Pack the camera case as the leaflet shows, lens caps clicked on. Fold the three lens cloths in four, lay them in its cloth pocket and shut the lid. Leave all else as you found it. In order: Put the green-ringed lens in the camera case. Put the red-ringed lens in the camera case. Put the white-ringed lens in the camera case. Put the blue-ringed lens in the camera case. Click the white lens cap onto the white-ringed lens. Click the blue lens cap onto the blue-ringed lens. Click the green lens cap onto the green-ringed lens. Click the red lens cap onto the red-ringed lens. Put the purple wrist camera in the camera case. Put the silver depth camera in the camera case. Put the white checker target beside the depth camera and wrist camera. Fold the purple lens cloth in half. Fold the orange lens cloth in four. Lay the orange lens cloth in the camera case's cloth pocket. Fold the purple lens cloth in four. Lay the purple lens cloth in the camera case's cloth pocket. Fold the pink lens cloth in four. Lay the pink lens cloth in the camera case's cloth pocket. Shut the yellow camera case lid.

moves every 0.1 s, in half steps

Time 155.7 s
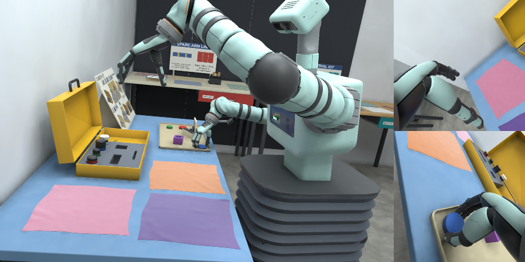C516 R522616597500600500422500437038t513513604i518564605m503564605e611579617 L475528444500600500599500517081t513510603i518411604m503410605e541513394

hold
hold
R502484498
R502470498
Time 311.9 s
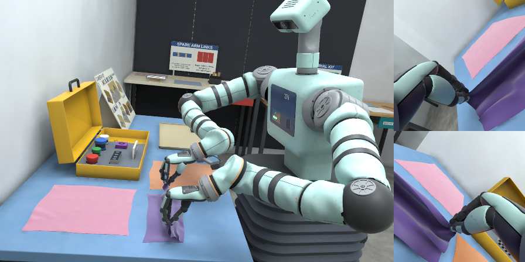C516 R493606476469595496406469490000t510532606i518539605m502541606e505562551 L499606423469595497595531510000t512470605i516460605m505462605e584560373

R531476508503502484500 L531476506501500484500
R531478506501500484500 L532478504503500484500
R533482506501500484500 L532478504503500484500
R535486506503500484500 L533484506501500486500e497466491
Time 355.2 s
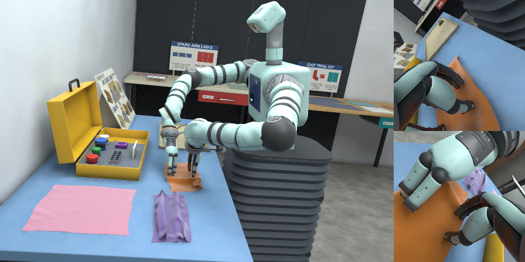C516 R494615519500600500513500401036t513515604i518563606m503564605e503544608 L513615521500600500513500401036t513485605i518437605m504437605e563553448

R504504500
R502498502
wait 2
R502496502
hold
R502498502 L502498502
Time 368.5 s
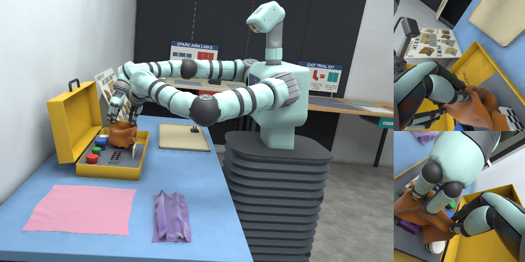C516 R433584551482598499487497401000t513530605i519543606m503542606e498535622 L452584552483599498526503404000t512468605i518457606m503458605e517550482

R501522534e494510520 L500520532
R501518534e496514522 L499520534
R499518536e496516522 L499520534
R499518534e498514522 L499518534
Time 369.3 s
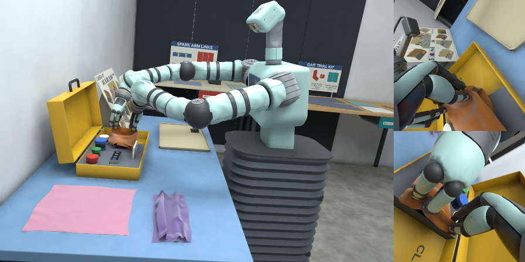C516 R432594566482598499486497401000t513530605i519543606m503542606e497539635 L450595567483599498526503404000t512468605i518457606m503458605e513555494

R501514536 L499514534500500498500
R501514536500500498500 L499514534
R501514536500500496500 L499514536500500498500
R501512534 L499514534
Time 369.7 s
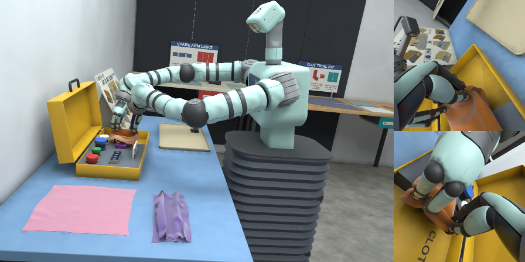C516 R431599575484599499486497401000t513530605i519543606m503542606e497541640 L450599576485599498526502404000t512468605i518457606m503458605e511557501

R500512530 L502512530
R500510526500500498500 L502510524500500500500
R503506518 L501506518
R503502512 L501502512
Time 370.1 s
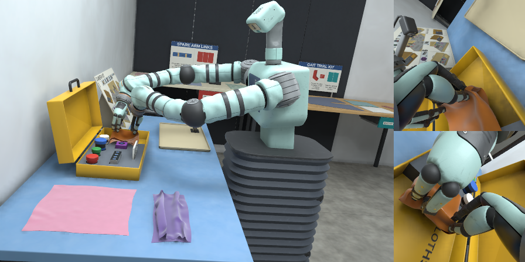C516 R431602580485599499486497401000t513530605i519543606m503542606e498544643 L449602581486599498526502403000t512468605i518457606m503458605e510558506

R504498506
hold
hold
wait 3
R504496498 L504496498
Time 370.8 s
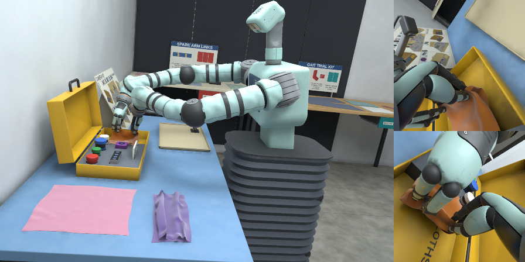C516 R431602582486599499486497401000t513530605i519543606m503542606e498544644 L449603582485599498526502403000t512468605i518457606m503458605e510558507

hold
hold
L502496498500500498500
hold
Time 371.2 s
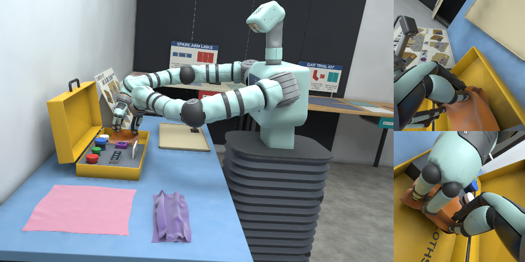C516 R431602581486599499486497401000t513530605i519543606m503542606e498544644 L449602582486599498526502403000t512468605i518457606m503458605e510558507

R504496502 L502498502
R504498504 L504500506
R503500508 L503500508
R503502512500500498500 L501502510
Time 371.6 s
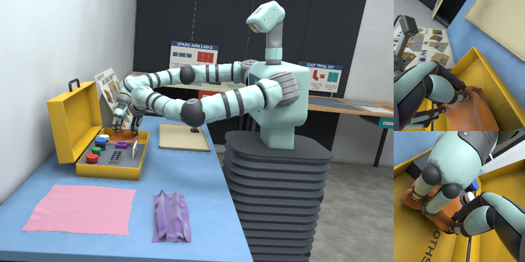C516 R431602582486599499486497401000t513530605i519543606m503542606e498544644 L449603583486599498526502403000t512468605i518457606m503458605e510558508

R503506516 L501504516
R503508518 L502506520
R502508520 L502508520500500498500
R502508522500500498500 L502508520
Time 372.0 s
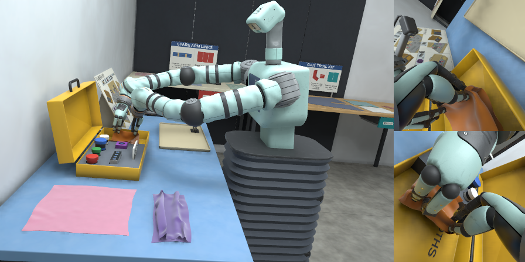C516 R431605586486599499486497401000t513530605i519543606m503542606e499546646 L449605587487599498526502403000t512468605i518457606m503458605e510559512

R502508520 L502508520
R503508518 L502508520502500500500
R502508520 L502508520
R502508520 L502508520500500498500
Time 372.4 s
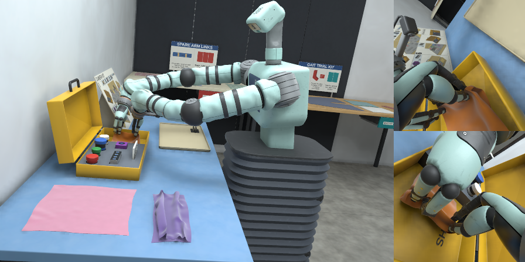C516 R430607591488599499486497401000t513530605i519543606m503542606e499547648 L449608592488599499526502403000t512468605i518457606m503458605e510560517

R500508520500500498500 L502508520
R500508522e498504494 L502508520
R502508520 L502506520
R502506520 L500506520
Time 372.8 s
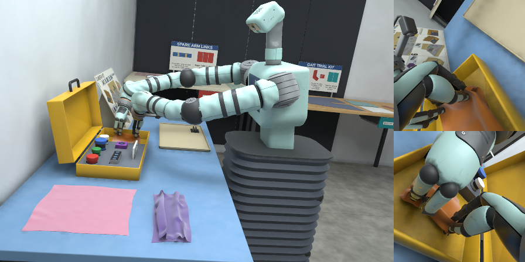C516 R430610595489599499486497401000t513530605i519543606m503542606e499548650 L449610596489599499526502403000t512468605i518457606m503458605e510560523

R503506518502500498500 L503506518502500500500
R503506514 L503504516
R503504510 L503502510500500498500
R503500508500500500500 L503502508
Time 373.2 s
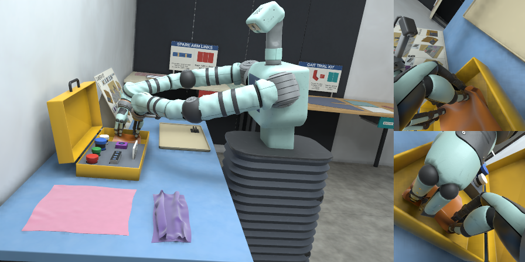C516 R430612599490599500486498401000t513530605i519543606m503542606e500550650 L448612600490600500526502403000t512468605i518457606m503458605e510560528

R504498504
hold
L504496498
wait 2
Rt501516494i498492496m500495497 Lt502484494i499509496m501504498
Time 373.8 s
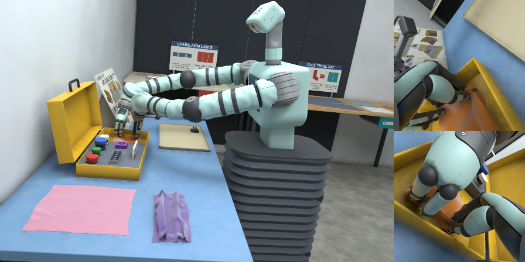C516 R430613600490599500486498401000t513530605i519543606m503542606e500550650 L448613601490600499526502403000t512468605i518457606m503458605e510560530

Rt500508497i499499499m500502499 L504494498t502493497i499501499m500498499
R504494498t500499499i499507500m500509500 Lt501503499i499492500m500492500
R504492496t500495500i500510500m500510500 L504494496500500502500t501507499i499490500m500490500
Rt500493500m500509500 L504492494t501509500i500490500m500491501
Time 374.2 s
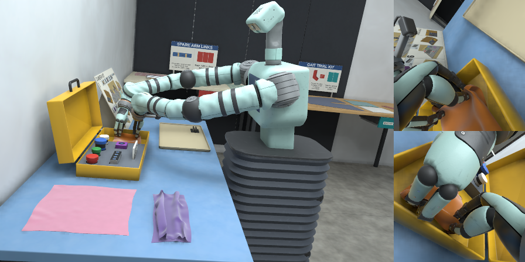C516 R430612600490599500486498401006t513530604i518549606m503549606e500550650 L448612601490599499526502403005t512469604i518451605m503452604e510560529

R504494496t500495500i500505500m500504500 Lt500506500i500495500m500492501
R504494498t500498500i500501500 L504494498t500502500
R504494498500500502500 Lm500495500
hold
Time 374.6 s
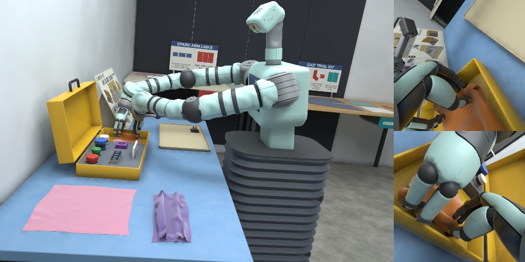C516 R430612599489599500486498401016t513525605i518553606m503553606e500549650 L449612600489599500526502403015t513475604i518446605m503447604e510560528

R504496500 Lm501495501
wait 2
Lm500496502
hold
R504494500
R504490500 L504492502
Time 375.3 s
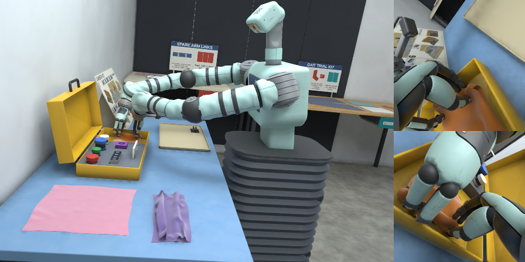C516 R430612599489599500486498401016t513525605i518553606m503553606e500549651 L448612600489599500526502403015t513475604i518446605m504446605e510560528

R504486502 L504486502
R504478504 L504478502
R504472504498500500500 L504472502500500502500m500498501
R504466500 L504468502
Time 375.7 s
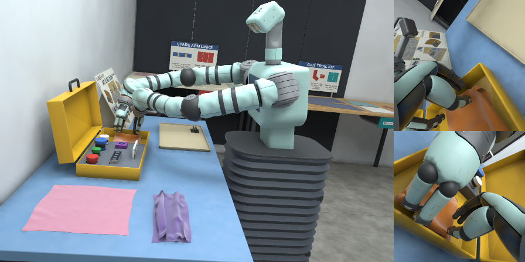C516 R429607600489599499487497401016t513525605i518553606m503553606e500547653 L449607601489599499526502403017t513475604i518446605m504443606e509558527

R504462498 L504462500m500503499
R504460496 L504460494
R504460494 L504460494
R504464494 L502466494
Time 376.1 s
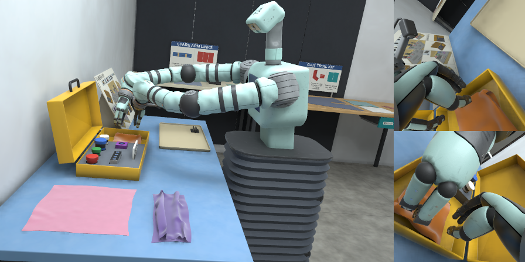C516 R430599599489599499486497401016t513525605i518553606m503553606e500543655 L449599601489599499526502403016t513475604i518446605m504446605e508555525

R504470496 L502472494
R504478496 L504476496
R504484496 L504482496
R504488498 L502490496
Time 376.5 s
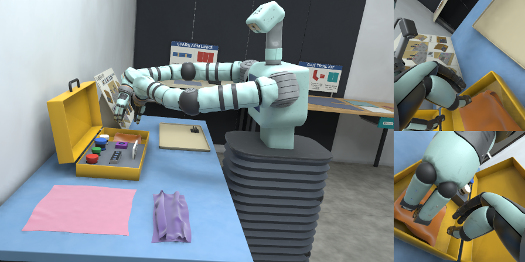C516 R430595599489599499486497401016t513525605i518553606m503553606e500541655 L449595600489599499526502403016t513475604i518446605m504446605e507552524

hold
hold
hold
L504496498e496486504
Le492462499
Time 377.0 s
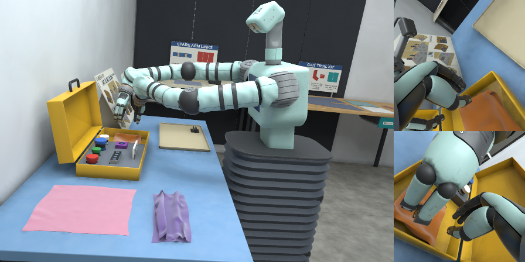C516 R430595599489599499486497401016t513525605i518553606m503553606e500540655 L449595600489599500526502403016t513475604i518446605m504446605e507551523

Le490448499
Le490446505
Le491446509
Le495448514
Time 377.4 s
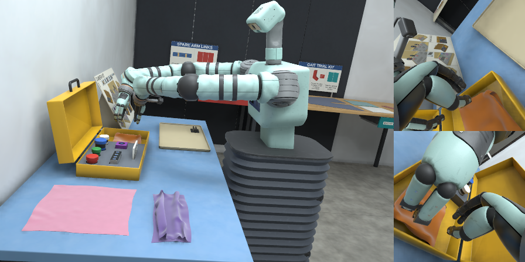C516 R430595599489599499486497401016t513525605i518553606m503553606e500540655 L449595600489599499526502403015t513475604i518446605m504446605e505538523

Le496454520
Le500458524
Le502462526
Le504466528
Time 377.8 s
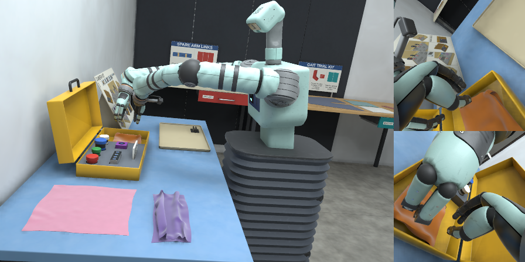C516 R430595599489599499487497401016t513525605i518553606m503553606e500540655 L449595600489599499526502403015t513475604i518446605m504446605e505527527

Le504472530
Rt500498500i500502500m500502500 L504494496t500504500i500497500m500497500e504476526
R508494497500504498500t500492500i500508500m500508500 L507492488500496498500t500509500i500491500m500491500
R513488493500506498500t500491500i500509500m500509500 L512488477500492498500t500509500
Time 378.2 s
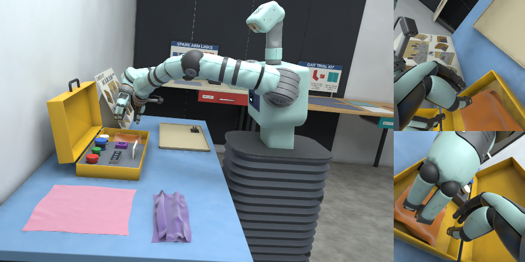C516 R430595599489599499486497401018t513524605i518554606m503554606e500540656 L449595600489599499526502404019t513476604i518445605m504445605e506520531

R517484489502510498500e501480508 L517486465500488498500
R521482488502514498500 L519482455500484496500
R525478488500516496500 L523478442500480496500
R529474484500518496500 L525476434500476496500
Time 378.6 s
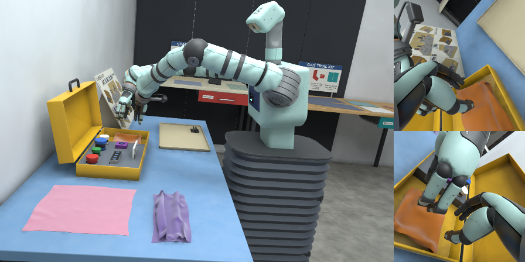C516 R434591596492600501476498403034t513516605i518562606m503563606e500534660 L452591589491600498539502408034t513484604i518438606m504437605e508509524

R531476482500520496500 L525474432498476494500
R532478480500520496500 L525476432498476494500
R530480476500520496500 L523480430500476496500
R530482472500522496500 L521484429500474496500
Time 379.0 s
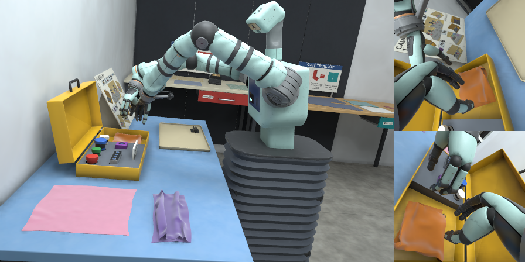C516 R440587592494600502460500408034t513516605i518563606m503563606e502526662 L457587574494600497555501417034t513484604i518438606m504437605e513496516

R531486466500524496500 L521486429500474496500
R531490462500528498500e498450472 L522490427500474498500
R531494458500530500500e499442460 L522494427500472498500
R531496456498530500500 L519496429500472498500
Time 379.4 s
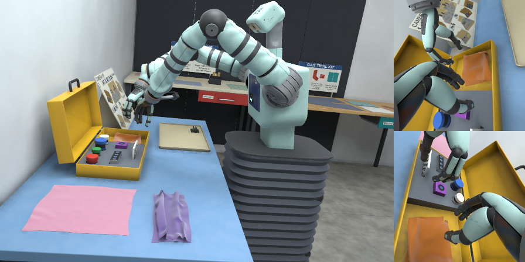C516 R446586584497600503442500418034t513516605i518563606m503563606e502515657 L461585558497600498572501430034t513484604i518438606m504437605e518487512

R527496462498526500500 L515498439500478498500e514486479
R525498466498522498500 L512498451500482500500e508498469
R523498468500520498500 L512500451498480500500e509502461
R525498462500524500500 L515500441498478498500e512504451
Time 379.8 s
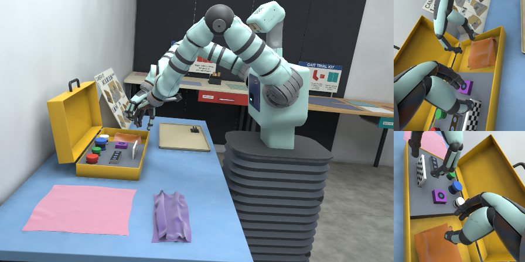C516 R452586576498600502429500430034t513516605i518563606m503563606e502507648 L464585545497600497582501443034t513484604i518438606m504437605e521485504

R530500454498528500500 L519500431500474498500e516504443
R534498450498530500500 L520498427502472500500e521506441
R534498450498532500500 L520500425500472500500e523510442
R532500452498532500500 L520500427500472498500e525512442
